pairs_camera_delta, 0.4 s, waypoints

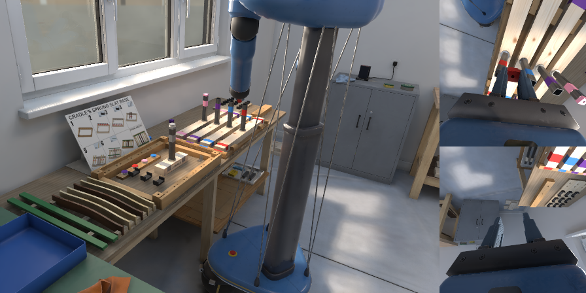R 495 -416 2033, 3 51 86, -99 -12 11, 44. L 118 -282 1960, -7 90 43, -95 -20 26, 25. Base. Camera 790, 7 -91 -41

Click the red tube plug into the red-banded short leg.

R: position x=+0 y=+0 z=+0 | L: position x=+37 y=-4 z=+15 rotation rx=-1.7 ry=+8.0 rz=+3.5 grip=-25 | base forward=+0 left=+0 turn_left=+0.0
